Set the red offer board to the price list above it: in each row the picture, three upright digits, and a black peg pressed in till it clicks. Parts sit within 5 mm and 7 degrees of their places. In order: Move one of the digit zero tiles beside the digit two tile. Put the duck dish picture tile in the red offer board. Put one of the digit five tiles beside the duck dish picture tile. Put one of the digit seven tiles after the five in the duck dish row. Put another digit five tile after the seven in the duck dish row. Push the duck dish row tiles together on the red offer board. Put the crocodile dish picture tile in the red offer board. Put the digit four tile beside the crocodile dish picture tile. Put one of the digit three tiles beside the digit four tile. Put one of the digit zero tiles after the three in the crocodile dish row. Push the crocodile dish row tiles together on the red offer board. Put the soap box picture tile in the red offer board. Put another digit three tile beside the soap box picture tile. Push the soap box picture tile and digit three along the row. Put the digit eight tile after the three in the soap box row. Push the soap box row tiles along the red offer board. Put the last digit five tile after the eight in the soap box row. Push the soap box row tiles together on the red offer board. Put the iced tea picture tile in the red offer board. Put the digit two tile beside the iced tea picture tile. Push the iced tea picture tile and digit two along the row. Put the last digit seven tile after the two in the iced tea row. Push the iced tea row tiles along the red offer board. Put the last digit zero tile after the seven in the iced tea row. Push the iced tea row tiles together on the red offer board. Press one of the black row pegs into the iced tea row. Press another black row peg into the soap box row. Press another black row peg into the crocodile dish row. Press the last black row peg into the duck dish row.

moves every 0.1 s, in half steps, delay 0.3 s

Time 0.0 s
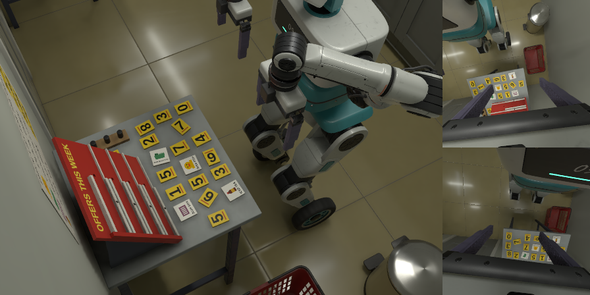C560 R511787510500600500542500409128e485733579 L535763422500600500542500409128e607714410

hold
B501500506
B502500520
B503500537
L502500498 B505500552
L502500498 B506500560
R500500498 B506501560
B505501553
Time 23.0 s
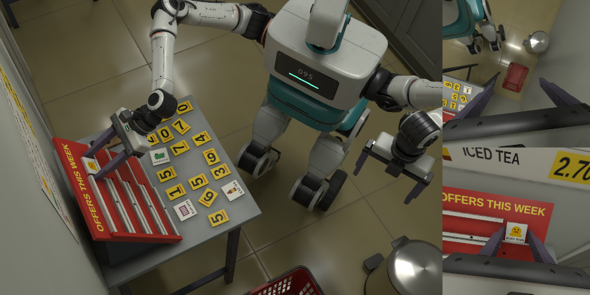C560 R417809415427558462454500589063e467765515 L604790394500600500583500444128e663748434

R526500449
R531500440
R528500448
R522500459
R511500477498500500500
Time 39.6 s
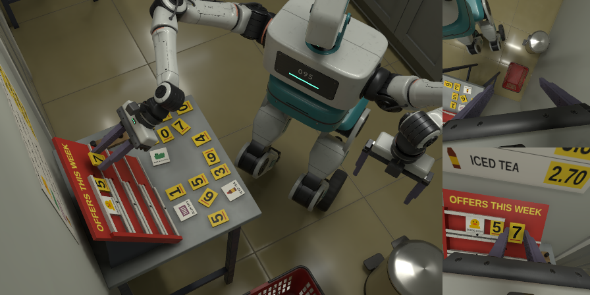C560 R421804417427557462454500589039e466765518 L604790394500600500583500444128e663747434

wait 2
R489508494
R477516491
R477522489
R483520489
R491512495
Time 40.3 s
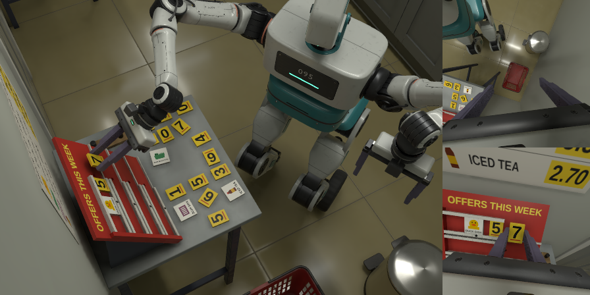C560 R419806416427558462454500589039e466767517 L604790394500600500583500444128e663748434

R498504498500500502510
R500500500500500500509
hold
hold
hold
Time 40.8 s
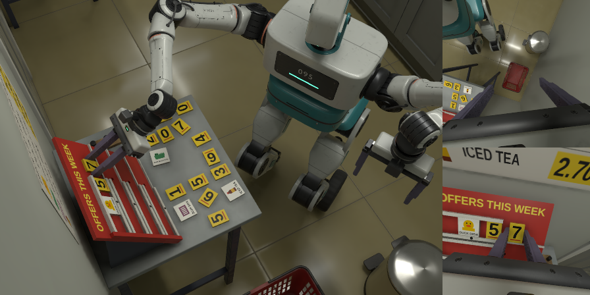C560 R417809415427557462454500589039e465768515 L604790394500600500583500444128e663747434

hold
R502500498
R510500487
R518500472
R525500455e525496455
R528500446
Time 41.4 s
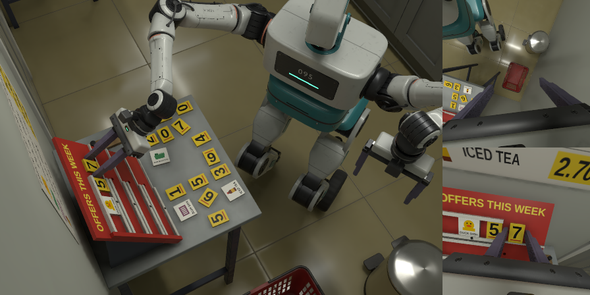C560 R417809414427557462454500589048e466768514 L604790394500600500583500444128e663747434

R526500451
R519500464
R511500481
hold
hold
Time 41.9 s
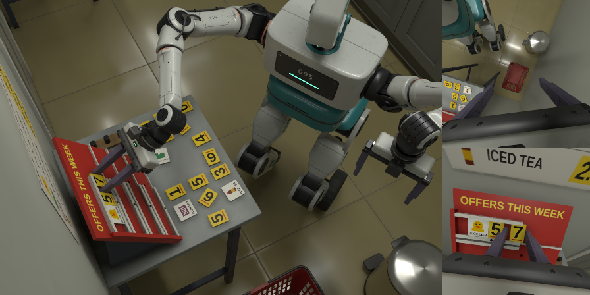C560 R423809403427558463454500589048e471768504 L604790394500600500583500444128e663748434

hold
hold
R513488506
R530482515
R558490517503500492500
R579508514509500483500
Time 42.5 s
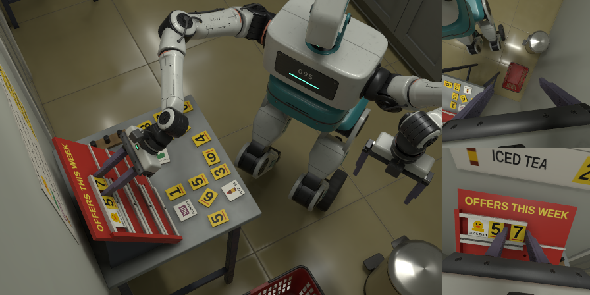C560 R424809401427558462454500589048e473769502 L604790394500600500583500444128e663748434

R588534505512502475500
R591558498515502470500
R592568496517502468500
R594566496517502466500
R594566496515502466500
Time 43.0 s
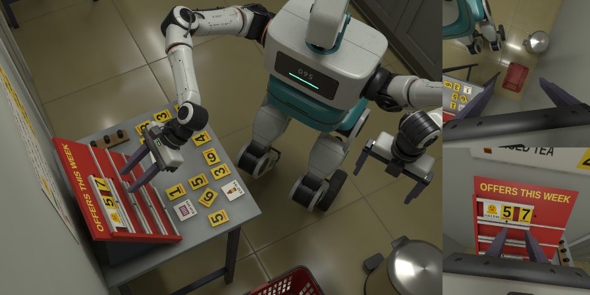C560 R443811404436569466454501589048e475765502 L604790394500600500583500444128e663748434

R594568494515502468500
R594568494515502468500
R592566496517502466500
R592564496515500466500
R592566494515500468500
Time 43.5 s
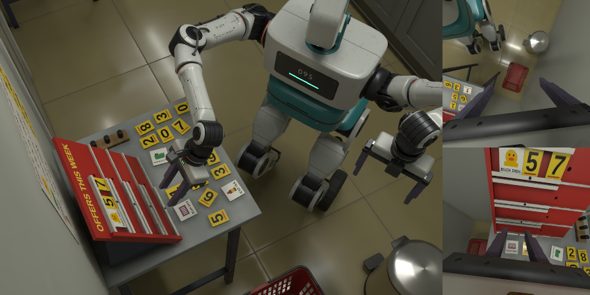C560 R472832403463591481457501590048e481773489 L604790394500600500583500444128e663748434

R590564495515502470500
R586560495515502470500
R567548496512502475500
R547534497509500483500
R522516499
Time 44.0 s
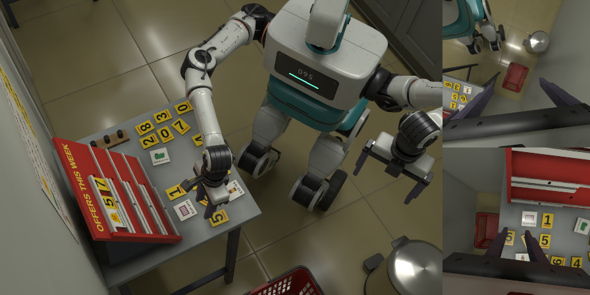C560 R494848402489599494458501591048e488782480 L604790394500600500583500444128e663748434

R506504499500500498500
hold
hold
R500500500
hold
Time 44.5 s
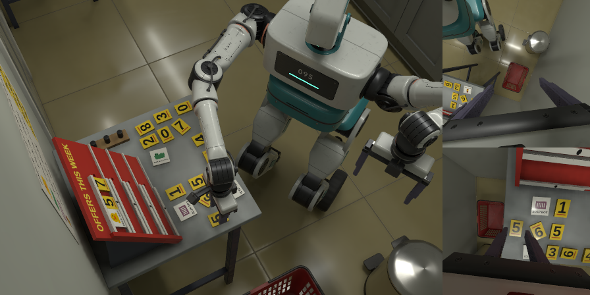C560 R503854401500600500458500591048e493789476 L604790394500600500583500444128e663748434

hold
R500514500
R500528500
R500538500
R498540502
R500536500
R500526500502500498500
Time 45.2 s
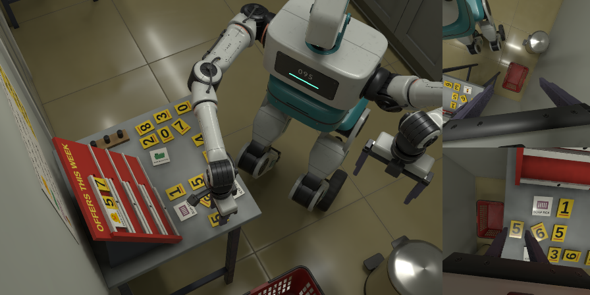C560 R503859401500600500458500591048e492791476 L604790394500600500583500444128e663748434

R500512500
R500504500500500500500
hold
hold
hold
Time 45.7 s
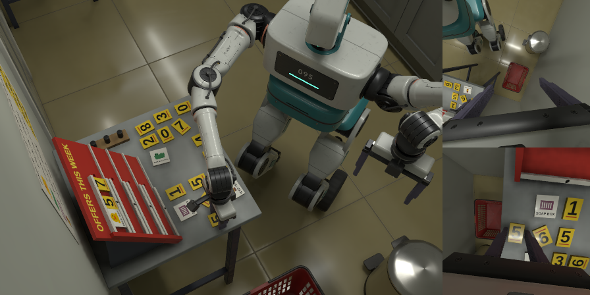C560 R503865401500600501458500591048e492794475 L604790394500600500583500444128e663748434

R500500500500500500460
R500500500500500500460
R500500500500500500460
hold
R500500500500500500490
R500500500500500500490
R500500500500500500490
hold
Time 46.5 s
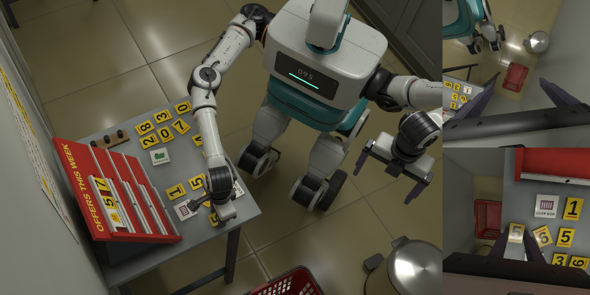C560 R503865401500600500458500591039e492794475 L604790394500600500583500444128e663748434

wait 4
R500480500
R494460501500500502500
R475442504495500507500
R452432509492500515500e476448527
R429432514491498521500
R416440518488498525500
R408444519486500526500
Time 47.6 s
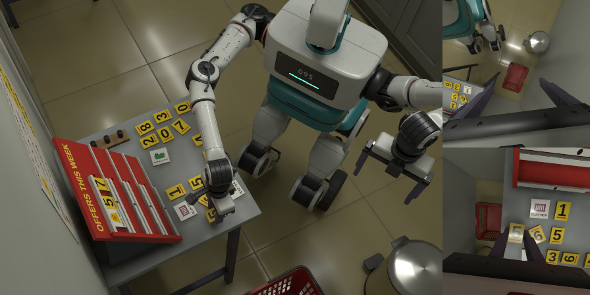C560 R499855402496600498458501591039e490790477 L604790394500600500583500444128e663748434

R408442519488500528500
R408442519488498528500
R408442519488498528500
R406442520486498528500
R406440518486498528500
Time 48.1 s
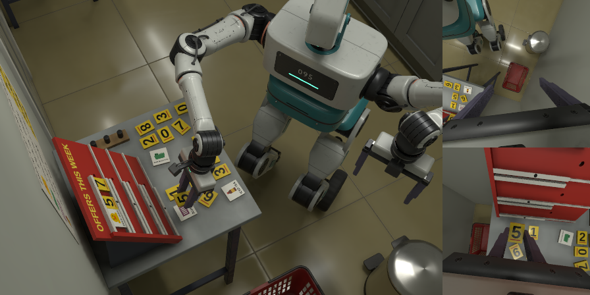C560 R476838406472595486457501590039e480777489 L604790394500600500583500444128e663748434

R406442518488500528500
R408442519488500528500
R408442519485498530500
R408440519485498530500e482482550
R408442519488500528500
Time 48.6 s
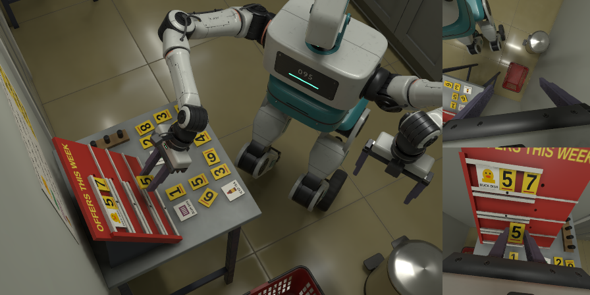C560 R447821412446580472455501589039e471768505 L604790394500600500583500444128e663748434

R415446516488500527500
R431458512491498521500
R454470509494500515500
R477484507497500510500
hold
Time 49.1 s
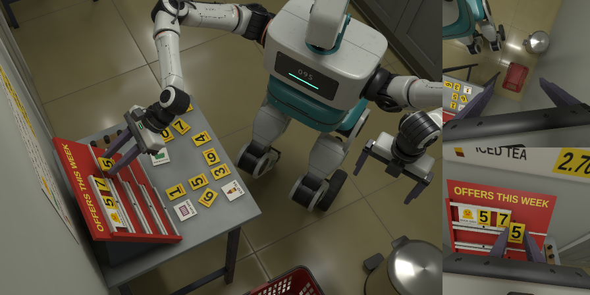C560 R426807416430562464454500589039e467766515 L604790394500600500583500444128e663748434

R500500500
hold
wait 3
R489510494
R479518489
R478522487
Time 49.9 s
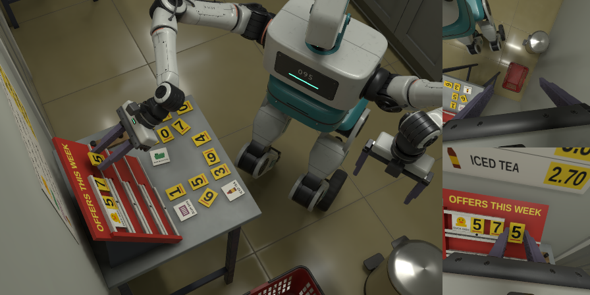C560 R421804417427557462454500589039e466766518 L604790394500600500583500444128e663748434

R483520489498500500500
R491512495
R496504499500500500510
R500500500500500500509
hold
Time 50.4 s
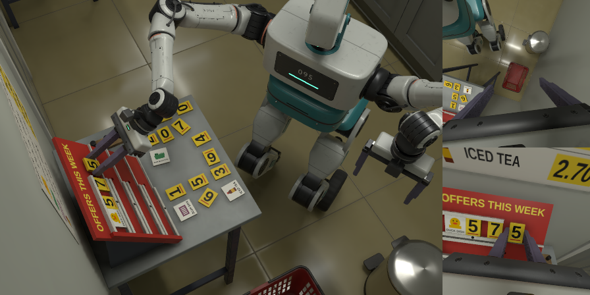C560 R417809415427557462454500589039e465769516 L604790394500600500583500444128e663748434

hold
hold
hold
R502500500
R507498495494492497500
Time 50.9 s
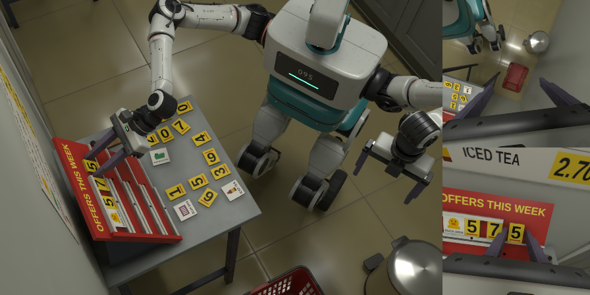C560 R417809415427557462454500589048e465769516 L604790394500600500583500444128e663748434

R514496486489484494500
R520496473489482492500
R526498459491482495500
R527500455e507498481
R522500459498496500500e515494466
R517500466
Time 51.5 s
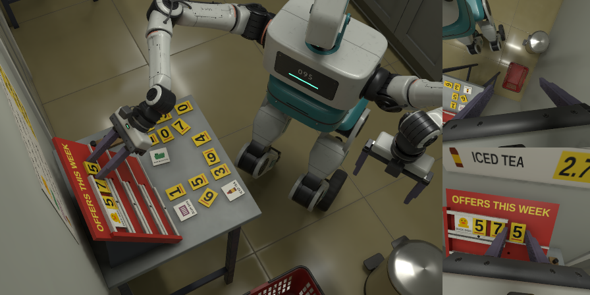C560 R420808410434557451445508583048e463771519 L604790395500600500583500444128e663748434

R509502479
R505500491
hold
R503500496
hold
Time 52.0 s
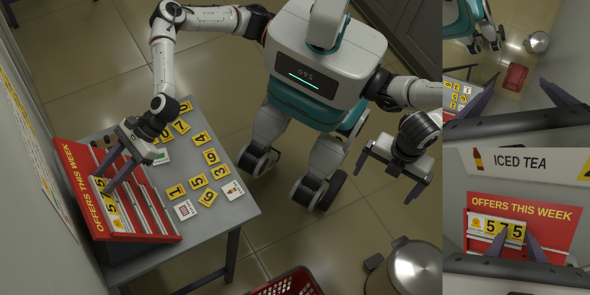C560 R425808402436556448442510581048e466770512 L604790394500600500583500444128e663748434

hold
hold
R516490504
R528482512499502496500
R542492531493512481500
R545512549489524466515
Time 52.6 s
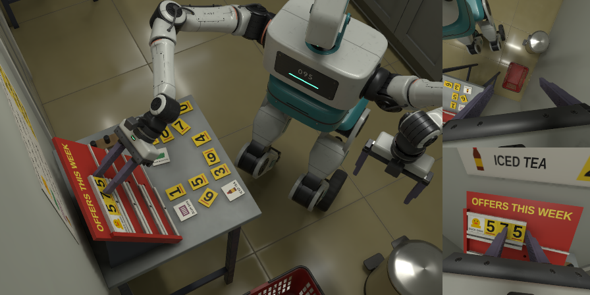C560 R425808402436556448442510581048e466770512 L604790394500600500583500444128e663748434

R538536556486532457500
R530550555487538452500
R526558554489544450500e490508515
R527558553491546450500
R527556553493548454500
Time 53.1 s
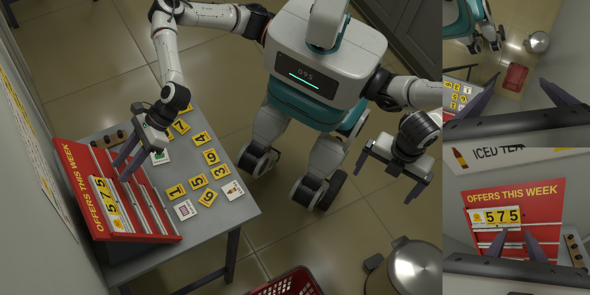C560 R436811413443568453464530588058e464769518 L604790394500600500583500444128e663748434

R526558554495548455500
R526558554496550457500
R526556554498552459500
R528556553500552462500
R528558555504554462500
